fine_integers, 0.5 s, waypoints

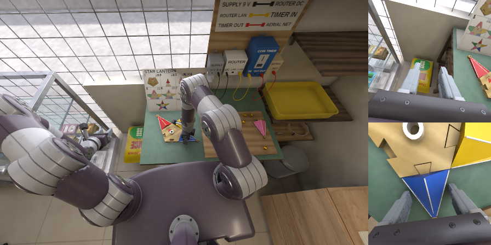R 397 -95 18, 0 -1 -100, 90 -43 1, 79. L 418 345 200, 78 -7 -62, -9 -100 0, 40. Base. Camera 9 -9 890, 50 -8 -86, -16 -99 0
39709,-9467,1820,26525,16680,11,7922,41826,34485,20009,27887,-1250,13439,3977,0,0,0

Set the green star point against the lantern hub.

38228,-14962,6123,28444,13261,-78,7922,41820,34476,20020,27895,-1256,13442,3977,2,-1,-2
